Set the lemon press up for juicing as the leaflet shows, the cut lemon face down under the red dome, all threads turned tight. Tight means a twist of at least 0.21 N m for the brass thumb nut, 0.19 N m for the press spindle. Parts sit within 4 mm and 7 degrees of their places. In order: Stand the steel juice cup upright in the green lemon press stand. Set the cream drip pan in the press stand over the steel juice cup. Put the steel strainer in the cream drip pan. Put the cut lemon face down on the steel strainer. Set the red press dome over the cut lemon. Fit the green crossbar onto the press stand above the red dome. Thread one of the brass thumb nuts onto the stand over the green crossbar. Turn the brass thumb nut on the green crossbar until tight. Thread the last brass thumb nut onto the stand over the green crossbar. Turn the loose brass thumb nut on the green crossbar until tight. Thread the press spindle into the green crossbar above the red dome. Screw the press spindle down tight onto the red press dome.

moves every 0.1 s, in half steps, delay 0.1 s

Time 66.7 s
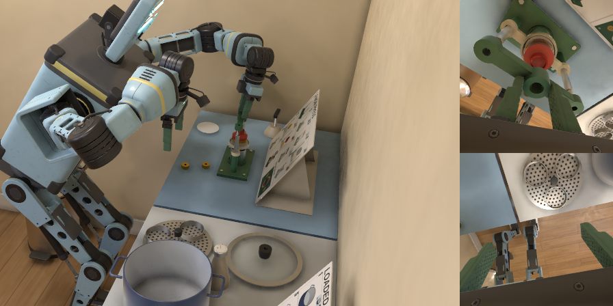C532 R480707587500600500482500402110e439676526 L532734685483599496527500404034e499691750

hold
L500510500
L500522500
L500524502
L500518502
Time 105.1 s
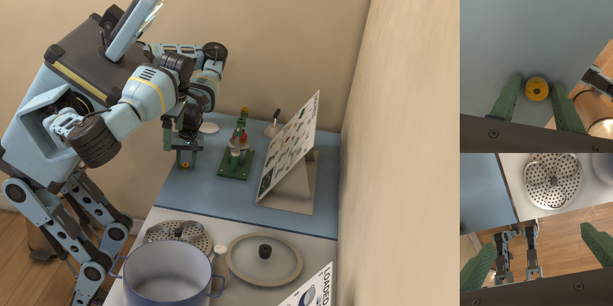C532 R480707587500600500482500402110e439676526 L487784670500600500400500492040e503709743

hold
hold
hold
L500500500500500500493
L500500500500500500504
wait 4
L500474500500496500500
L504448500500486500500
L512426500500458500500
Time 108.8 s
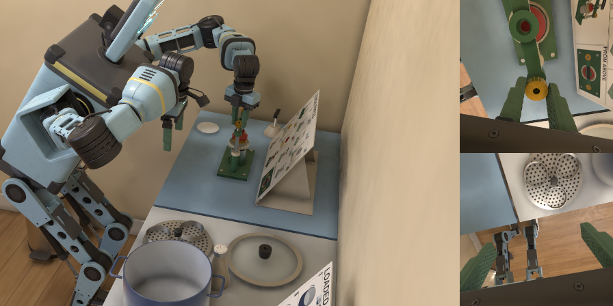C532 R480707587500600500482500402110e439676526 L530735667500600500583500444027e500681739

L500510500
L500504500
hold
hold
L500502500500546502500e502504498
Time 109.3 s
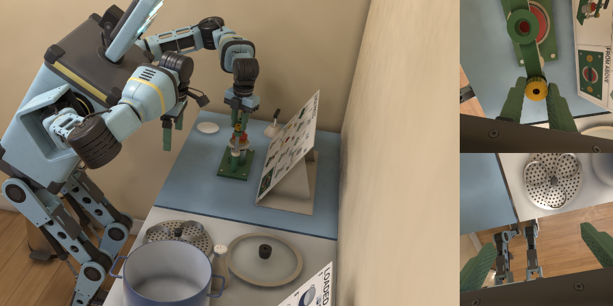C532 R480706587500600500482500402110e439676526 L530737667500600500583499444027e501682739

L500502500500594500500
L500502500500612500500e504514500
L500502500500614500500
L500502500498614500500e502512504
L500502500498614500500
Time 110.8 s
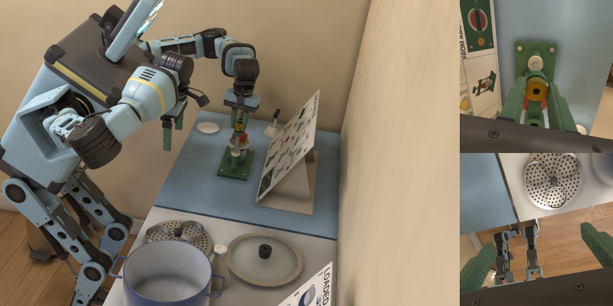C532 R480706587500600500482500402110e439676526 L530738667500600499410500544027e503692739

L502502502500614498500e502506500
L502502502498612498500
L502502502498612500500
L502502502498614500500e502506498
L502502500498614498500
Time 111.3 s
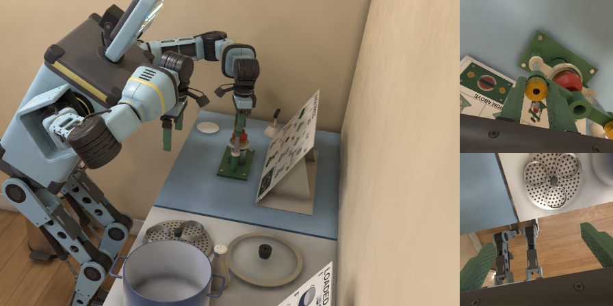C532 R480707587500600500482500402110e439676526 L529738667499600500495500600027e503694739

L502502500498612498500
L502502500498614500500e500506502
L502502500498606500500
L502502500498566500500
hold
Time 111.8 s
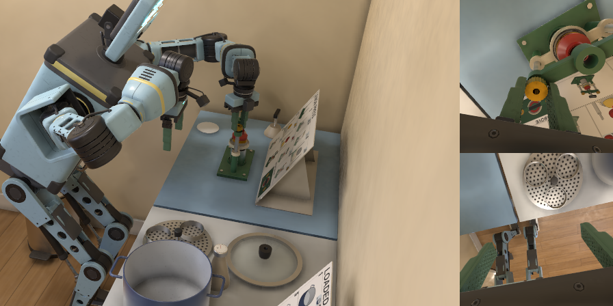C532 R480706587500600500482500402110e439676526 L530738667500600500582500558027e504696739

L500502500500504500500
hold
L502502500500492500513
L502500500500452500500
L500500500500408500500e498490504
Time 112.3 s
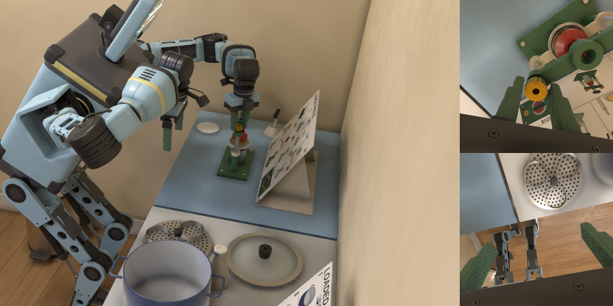C532 R480707587500600500482500402110e439676526 L530738667500600500580500559039e504696739

L500498500500388500500
L500498500502386500500
L500500500502388500500e498488502
L500500500502386500500
L500500500500386500500
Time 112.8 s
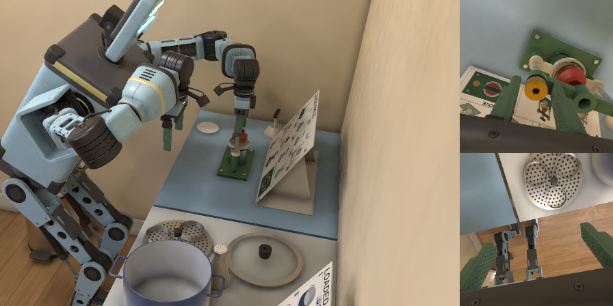C532 R480706587500600500482500402110e439676526 L530738667500600500490500600040e503694739

L500500500500386500500e500494502
L500500500500386500500
L500500500502386502500e496486498
L500502500502386502500
L500498500500386500500
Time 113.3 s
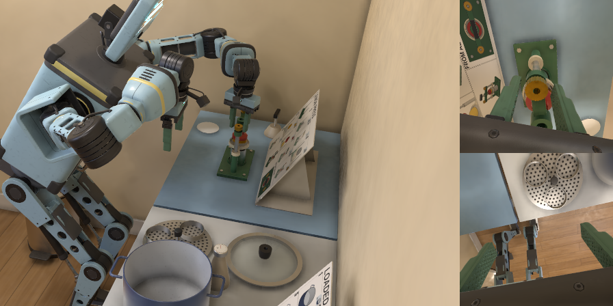C532 R480707587500600500482500402110e439676526 L530738667500600500408500539040e503692739

L498500500500388500500e498492502
L500500500502386500500
L500500500502386500500e498488498
L500500500500386500500
L500500500500386500500e496484502
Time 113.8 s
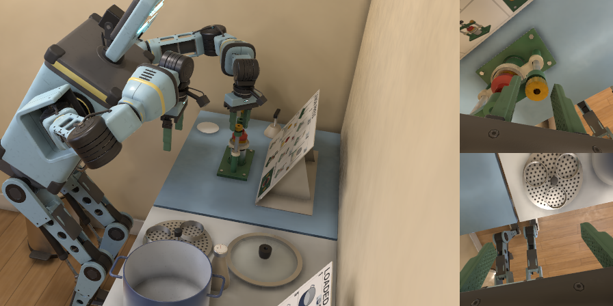C532 R480706587500600500482500402110e439676526 L530738667500600500422500438040e502689739

L500500500500386502500
L500500500500388502500
L500500500502388500500e496486500
L500500500502386500500
L500500500500386500500
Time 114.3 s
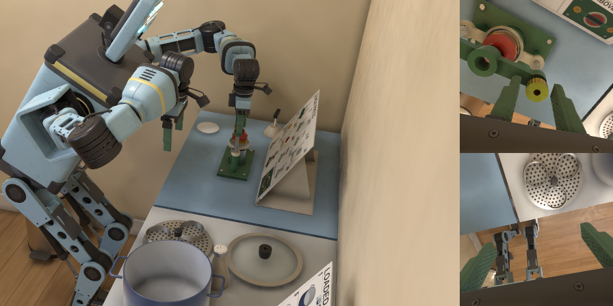C532 R480707587500600500482500402110e439676526 L530738667500600500517500401040e502685739

L500500500500386500500e496486500
L500500500500386500500
L500500500502386500500e496482496
L500498500500402502482
L500500500500482500500
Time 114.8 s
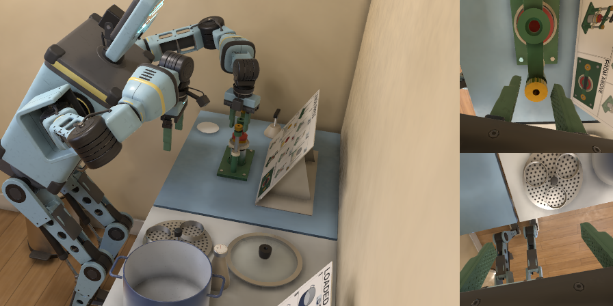C532 R480706587500600500482500402110e439676526 L530738667500600500594500466040e501682739

L500502500500568500500e502508500
L500500500498608500500
L500500500498614500500
L500500500498614500495e504514500
L500500500498614500500
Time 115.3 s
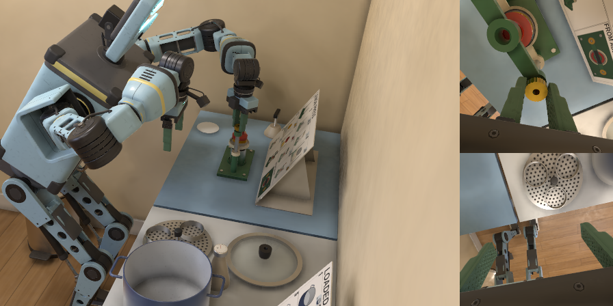C532 R480707587500600500482500402110e439676526 L530738667500600500552500414027e501684739

L500500500498616498500e502508502
L500500500498616498500
L500500500498614500500
L500500502498614500500e502514504
L500500502498614500500
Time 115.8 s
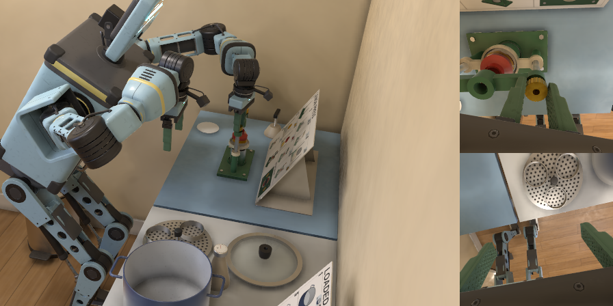C532 R480707587500600500482500402110e439676526 L530738667500600500449500414027e502687739

L500500502500614500500e502510500
L500500502500616500500
L500500502498616500500e502508500
L500500502498614500500
L500500502500614500500
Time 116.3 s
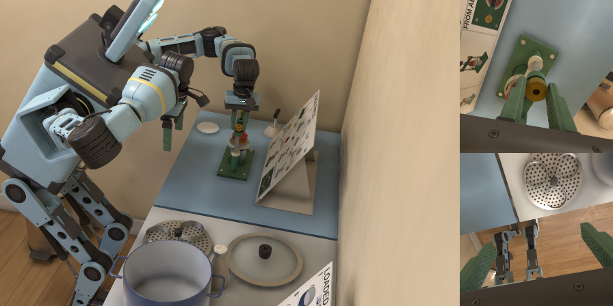C532 R480706587500600500482500402110e439676526 L530738667500600500400500505027e503690739

L502500502500614500500e502510498
L502500502498614500500
L502500502498614500500e500506504
L502502502498614498500
L502502502498614498500
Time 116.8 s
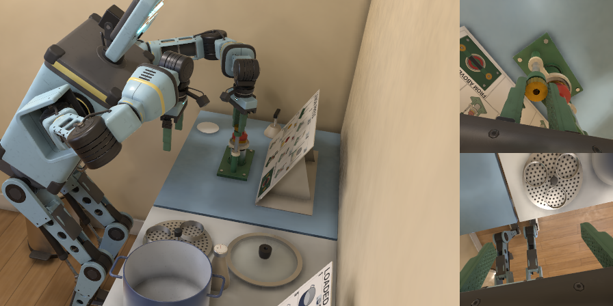C532 R480706587500600500482500402110e439676526 L529738667499600500457500590027e503693739

L502500502498616498500e502506498
L502500502498616498500
L502500500498614498500e500504502
L502500500498614500500
L502500500498606500500
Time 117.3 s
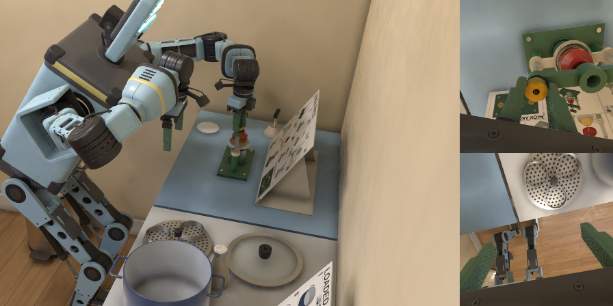C532 R480706587500600500482500402110e439676526 L529738667500600500559500581027e504695739

L502500500498566500500
L502500500498524500500
hold
hold
L502500500500452500513e498492504
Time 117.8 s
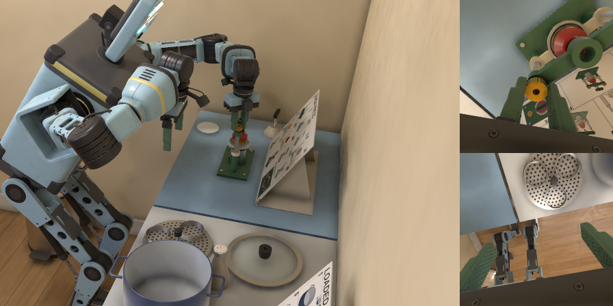C532 R480706587500600500482500402110e439676526 L529738667500600500586500551027e504697739

L502500500500404500500
L500500498500386500500e498488502
L498500500500386500500
L498500500500386500500
L500502500500384502500e500492498
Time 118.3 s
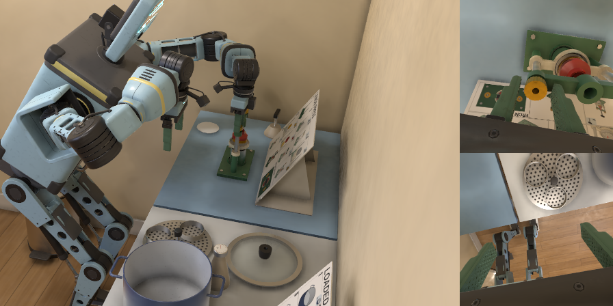C532 R480706587500600500482500402110e439676526 L530738667500600500515500599040e503695739

L502500500502384502500
L500500500502386500500
L498500500502386500500e500492500
L500500500500386500500
L500500500500386500500e496488502
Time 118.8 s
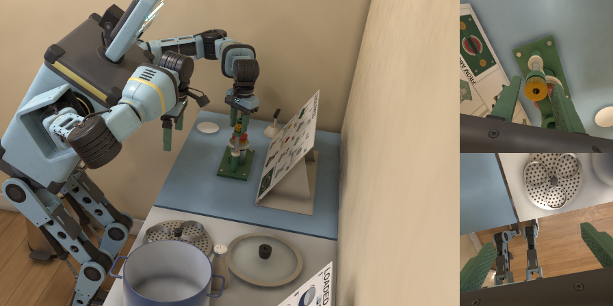C532 R480706587500600500482500402110e439676526 L530738667500600500420500560040e503693739

L500502500500386502500
L500498500500386502500e498486498
L500500500502384500500
L500498500502384500500
L500500500500386500500e498486498
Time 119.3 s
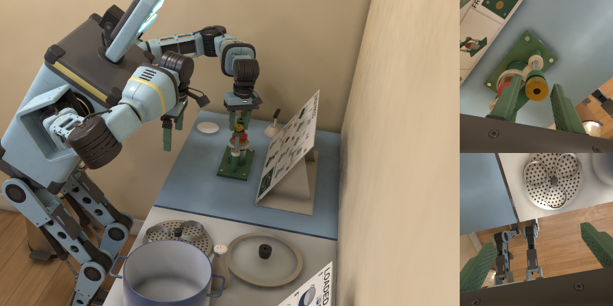C532 R480707587500600500482500402110e439676526 L530738667500600500410500457040e503690739

L500500500500386500500
L500500500500386500500
L500502500500386502500e498486496
L500500500500386502500
L500498500502386500500
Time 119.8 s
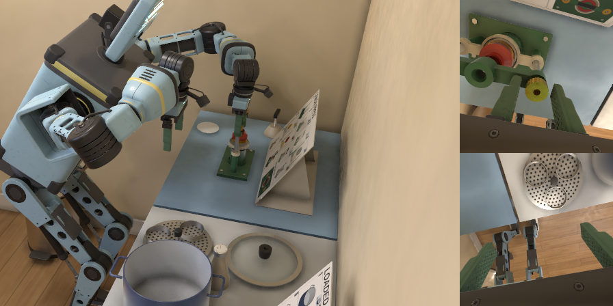C532 R480707587500600500482500402110e439676526 L530738667500600500494500400040e502687739

L500500500502386500500
L500500500500384500500e496484498
L500500500500384500500
L500498500500386500500
L500498500500402500483e496484498
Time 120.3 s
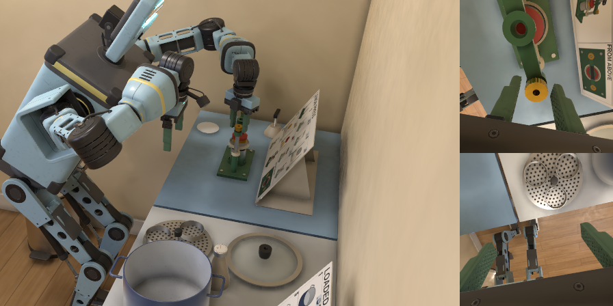C532 R480707587500600500482500402110e439676526 L530738667500600500585500448040e501683739

L500500500500482500500
L500502500500566500500
L500502500500606500500e504516502
L500502500500616500500
L500502500498618500494e504516502
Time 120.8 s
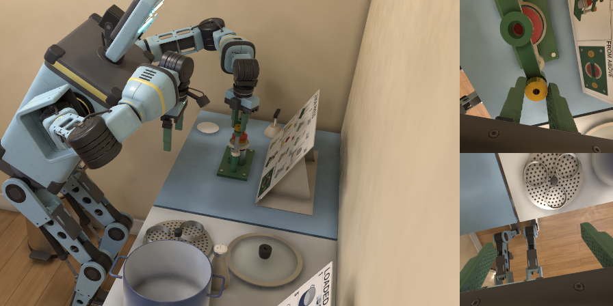C532 R480707587500600500482500402110e439676526 L530738667500600500569500428027e501683739

L500502500498616500500
L500502500498614500500e502512504
L500502500500614500500
L500502500500614500500
L500502502498614500500e502510502
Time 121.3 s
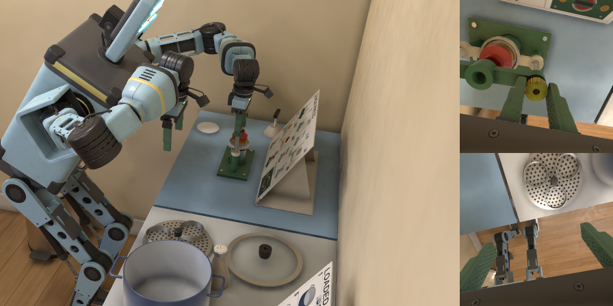C532 R480706587500600500482500402110e439676526 L530738667500600500468500405027e502687739

L500502502498616500500
L500502502500616500500
L500502502500614500500e502510500
L500502502498614500500
L500502502498614500500
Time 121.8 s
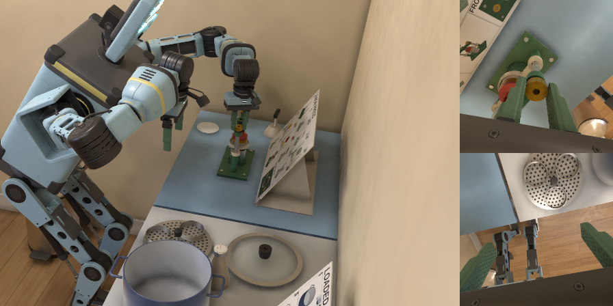C532 R480706587500600500482500402110e439676526 L530738667500600500401500483027e503690739

L500502502500614500500e502508498
L500502502500614500500
L502502502500614498500
L502502502498616498500e502508500
L502502502498616500500
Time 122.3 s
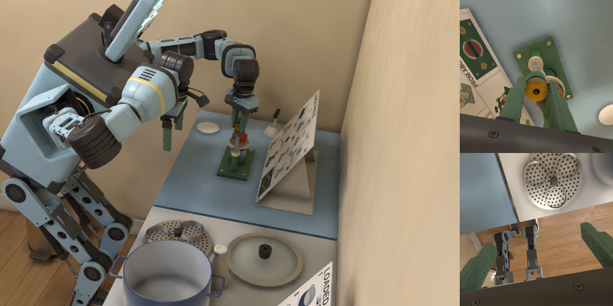C532 R480707587500600500482500402110e439676526 L529738667500600500438500579027e503693739

L502502502500614500500e500504502
L502502502500614498500
L502502502498614498500
L502502500498614500500e500506502
L502502500498614500500
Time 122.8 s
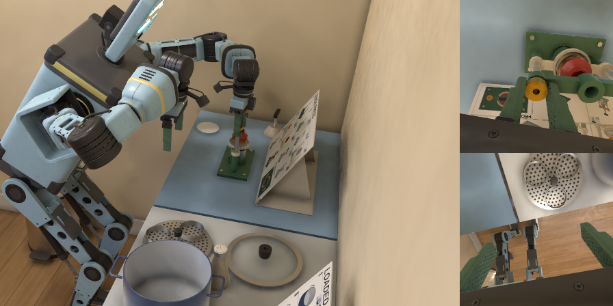C532 R480706587500600500482500402110e439676526 L529738667500600500540500592027e504695739

L502502500498608500500
L502502500498568500500
hold
hold
L502502500500500500500
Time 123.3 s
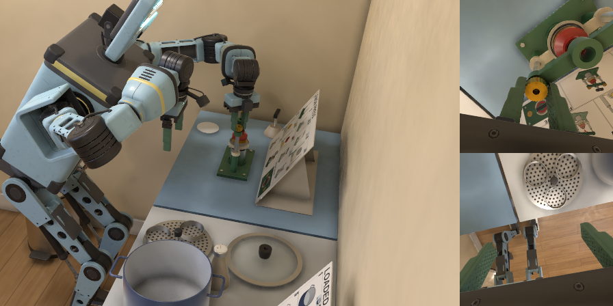C532 R480706587500600500482500402110e439676526 L529738667500600500586500551027e504697739

hold
L502502500500492500513
L502502500500452500500e498490504
L502502500500408500500
L500498500500388500500
L498498500502386500500
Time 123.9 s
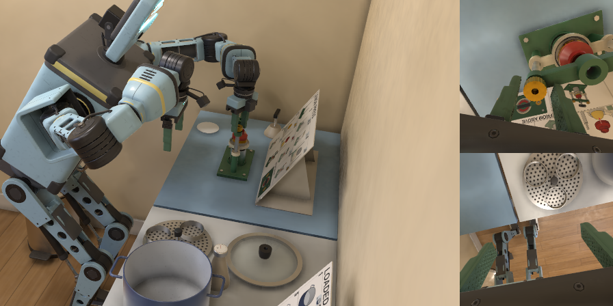C532 R480707587500600500482500402110e439676526 L530739667500600500555500584040e504696739

L498500500502386500500e498488502
L500500498500386500500
L500498500500386500500
L500500500502386502500e500492500
L500500500502386502500
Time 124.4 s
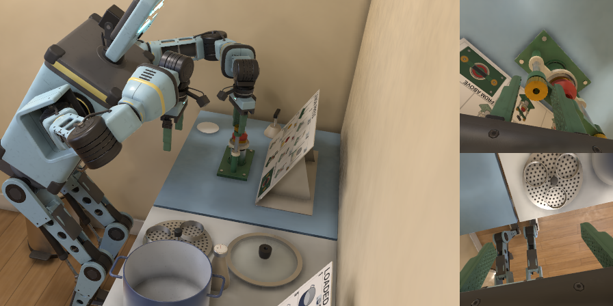C532 R480706587500600500482500402110e439676526 L530738667500600500452500588040e503694739

L500500500500386500500e498490500
L500500500500384500500
L500500500502384500500e498490500
L500500500502386500500
L500500500500386500500e498488500
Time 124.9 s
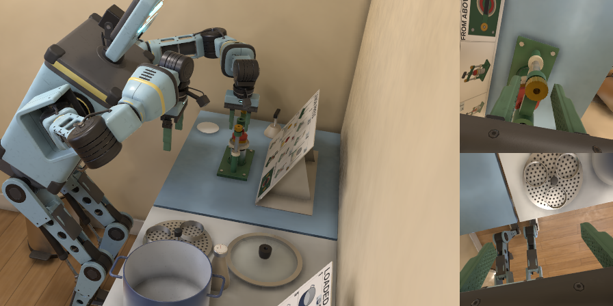C532 R480706587500600500482500402110e439676526 L530738667500600500400500499040e503691739

L500500500500386502500
L500500500500386502500e498488498
L500502500502386500500
L500500500502384500500
L500498500500386500500e496484502
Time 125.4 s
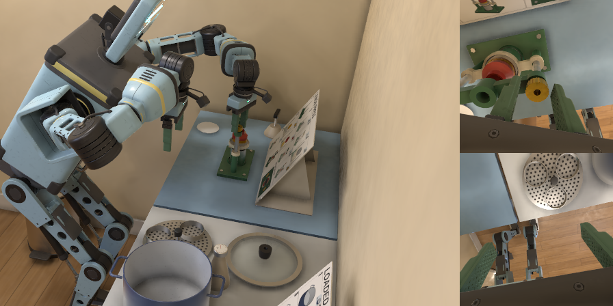C532 R480707587500600500482500402110e439677526 L530738667500600500453500412040e502689739

L500500500500386500500
L500500500500386500500
L500502500500386502500e496486500
L500500500500384502500
L500498500502384500500
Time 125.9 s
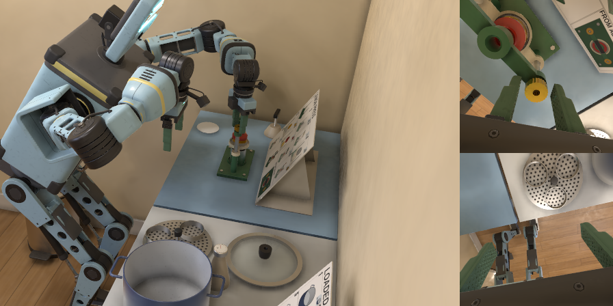C532 R480707587500600500482500402110e439676526 L530739667500600500556500417040e501685739

L500500500502386500500e496484498
L500500500500402500482
L500500500500482500500
L500502500500566500500
L500500500500606500500e502512504
